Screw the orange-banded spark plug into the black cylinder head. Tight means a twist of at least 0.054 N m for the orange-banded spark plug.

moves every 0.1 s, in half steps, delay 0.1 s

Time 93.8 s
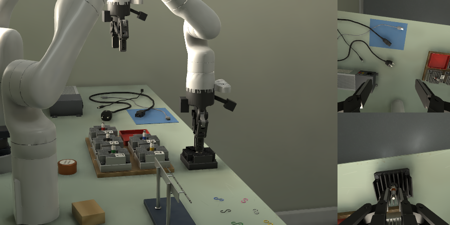C514 R522614612500600500516500401018e473479586 L462566721500600500533500406085e391455706

R500500500500424500500e555494437
R500500500500426500500e555500439
R500500500500432502500e553506443
R500500500500436502500e547510451
R500500500502436500500e534508464
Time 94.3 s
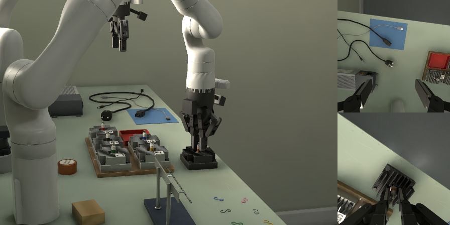C514 R523614612500600500580500440018e490479567 L462566721500600500533500406085e391455706

R498502500502436500500
R498502500500438502500
R500500500500438502500
R502500498500438500500
R498502500500438500500
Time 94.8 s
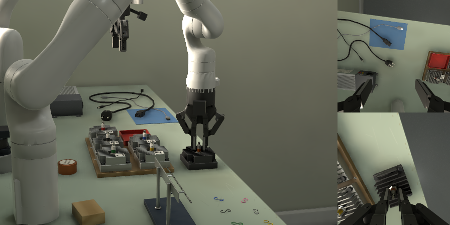C514 R523614612500600500600500491018e495480562 L462566721500600500533500406085e391455706

R498502500500438500500e538520468
R498502498500436500500e553532451
R500500498500430500500e561542445
R500500500500422502500e565554445
R502500502500438500482e555552455
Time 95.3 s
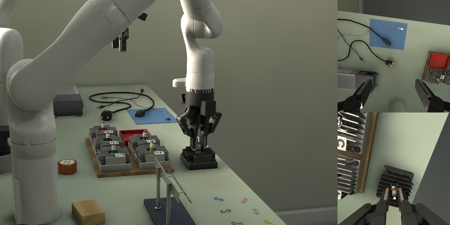C514 R522614612500600500580500560018e510490548 L462566721500600500533500406085e391455706

hold
R498502500500512500500e494494508
R500502500500550502500e460462536
R500502500500574502500e439448555
R498502500498580500500e435452561
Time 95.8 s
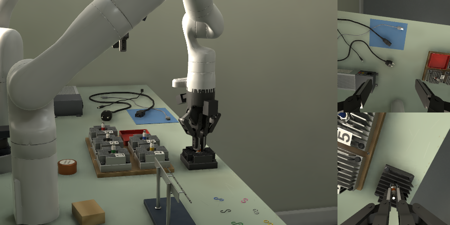C514 R523614612499600500587500549009e509489549 L462566721500600500533500406085e391455706

R500502500498578498500e435460563
R500502500498576498500e437468563
R500500500498574498500e439476563
R500500498498574498500e439482563
R500500500498574498500e441488563
